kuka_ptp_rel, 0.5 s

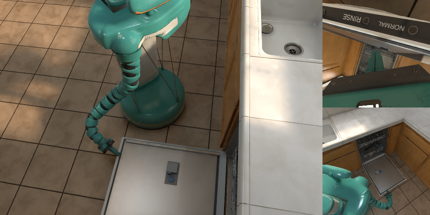R joints 60 4 20 12 105 -33 31, 316 -493 192, 86 35 -36, -50 71 -50, 0. Torso joints 203. Camera 1096 -596 1925, -45 28 -85, 57 82 -4

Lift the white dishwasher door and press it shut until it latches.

PTP_REL {A1 0.36, A2 0.87, A3 1.02, A4 -3.48, A5 -1.79, A6 -0.27, A7 -2.72}
GRIP(5.0)
